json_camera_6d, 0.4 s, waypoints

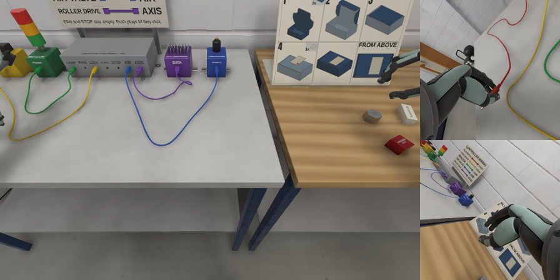R 350 -104 378, -21 25 95, -38 -91 15, 21, tips 13 23 104, 18 57 106, 4 56 105. L -541 -42 490, 0 65 76, 97 -19 17, 8, tips 13 -28 104, 17 -50 105, 3 -48 105. Base. Head 0 34. Camera 406, 0 -65 -76
{"right": {"position": [0.350, -0.104, 0.378], "rotation": [-0.901, 0.326, -0.285, -0.379, -0.912, 0.155], "gripper": 0.021, "thumb": [0.013, 0.023, 0.104], "index": [0.018, 0.057, 0.106], "middle": [0.004, 0.056, 0.105]}, "left": {"position": [-0.541, -0.042, 0.490], "rotation": [-0.253, -0.734, 0.630, 0.967, -0.190, 0.167], "gripper": 0.008, "thumb": [0.013, -0.028, 0.104], "index": [0.017, -0.050, 0.105], "middle": [0.003, -0.048, 0.105]}, "base": [0.000, 0.000, 0.000], "head": [0.000, 0.602]}

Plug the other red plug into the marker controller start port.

{"right": {"position": [0.350, -0.104, 0.379], "rotation": [-0.902, 0.325, -0.285, -0.379, -0.912, 0.157], "gripper": 0.022, "thumb": [0.013, 0.023, 0.104], "index": [0.018, 0.057, 0.106], "middle": [0.003, 0.057, 0.105]}, "left": {"position": [-0.492, -0.052, 0.475], "rotation": [0.199, -0.739, 0.644, 0.980, 0.153, -0.128], "gripper": 0.000, "thumb": [0.014, -0.038, 0.100], "index": [0.018, -0.045, 0.103], "middle": [0.003, -0.045, 0.104]}, "base": [0.000, 0.000, 0.000], "head": [0.000, 0.600]}
